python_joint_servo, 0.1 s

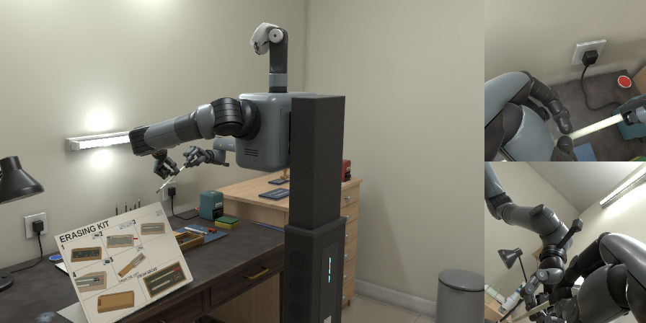R joints 45 21 7 42 114 -100 -92, 626 -121 292, 1 89 -46, -6 46 89, 0, tips 14 38 123, 24 55 124, 6 44 71, -13 40 63. L joints 63 39 -69 88 73 -51 78, 623 -44 249, -34 -58 -74, -91 1 41, 0, tips 18 -34 108, 24 -52 109, 6 -45 63, -14 -43 56. Torso joints 754. Base. Camera -901 1301 696, 64 -75 -19, -76 -65 0
right.servo_j([0.789, 0.359, 0.130, 0.726, 1.982, -1.741, -1.613])
right.gripper.move(0.000)
right.move_thumb(0.014, 0.038, 0.123)
right.move_index(0.024, 0.055, 0.124)
right.move_middle(0.006, 0.044, 0.071)
right.move_ring(-0.013, 0.040, 0.063)
left.servo_j([1.105, 0.676, -1.200, 1.534, 1.276, -0.885, 1.361])
left.gripper.move(0.000)
left.move_thumb(0.018, -0.034, 0.108)
left.move_index(0.024, -0.052, 0.109)
left.move_middle(0.006, -0.045, 0.063)
left.move_ring(-0.014, -0.043, 0.056)
torso.move(0.754)
base.move(0.000, 0.000, 0.000)

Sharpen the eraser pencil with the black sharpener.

right.servo_j([0.613, 0.377, 0.075, 0.999, 2.032, -1.509, -1.316])
right.move_thumb(0.019, 0.052, 0.118)
right.move_index(0.023, 0.042, 0.119)
right.move_middle(0.006, 0.044, 0.068)
right.move_ring(-0.013, 0.040, 0.060)
left.servo_j([1.106, 0.677, -1.201, 1.540, 1.272, -0.885, 1.367])
left.move_thumb(0.019, -0.041, 0.105)
left.move_index(0.024, -0.045, 0.105)
